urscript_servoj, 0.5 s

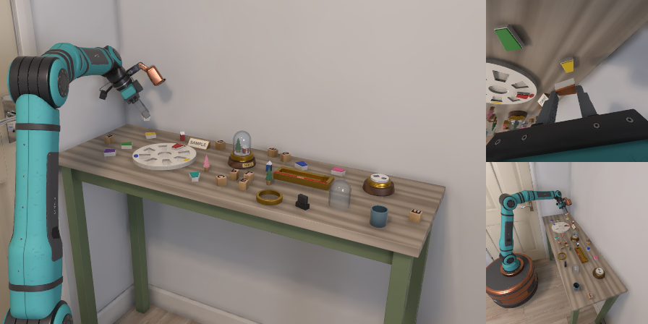R joints -19 15 87 -33 70 81, 837 150 99, 33 -42 -85, 80 60 1, 35. Camera -723 -836 662, 86 34 -38, 37 -93 1
servoj([-0.3338, 0.2561, 1.5100, -0.5673, 1.2278, 1.4219])
rq_move(174)

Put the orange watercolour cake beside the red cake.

servoj([-0.1973, 0.2910, 1.4628, -0.5021, 1.6543, 2.0739])
rq_move(188)
